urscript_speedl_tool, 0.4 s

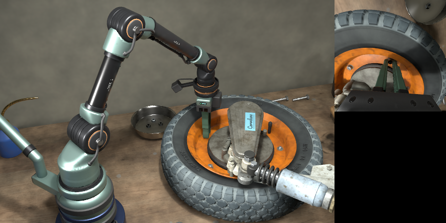R 66 878 1113, 1 100 0, 26 -1 97, 12. Camera 971, -3 58 81, 100 6 0

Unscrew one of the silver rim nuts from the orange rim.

speedl(in_tool([-0.001, 0.000, 0.000, 0.00, 0.01, 0.23]), a=5)
rq_move(168)
